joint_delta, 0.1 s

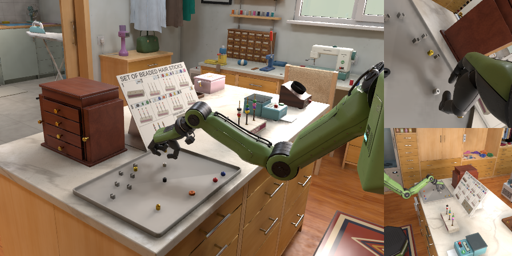R joints 34 11 82 -72 -11, 672 -284 35, 10 -29 -95, 99 7 9, 10, tips 18 29 106, 17 65 108, 6 43 74, -10 40 66. Torso joints 711. Base. Camera 279 697 551, 27 -89 -36, -95 -31 4

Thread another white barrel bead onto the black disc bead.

R520503475466588501t500500501i500500500m500500500r500500500 B500500500
